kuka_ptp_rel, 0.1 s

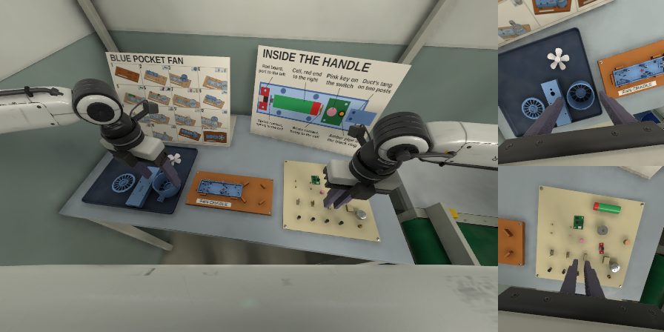R joints 92 62 -105 132 -98 80 -101, 326 -235 49, 0 0 -100, -14 -99 1, 16. L joints 101 59 -111 117 90 -77 40, 401 265 61, 0 0 -100, -29 -96 0, 90. Torso joints 342. Base. Head 0 55. Camera 142 0 494, 57 0 -82, 0 -100 0

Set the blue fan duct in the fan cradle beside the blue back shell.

L: PTP_REL {A1 -1.05, A2 -0.24, A3 -0.32, A4 -0.28, A5 -0.94, A6 0.85, A7 0.57}
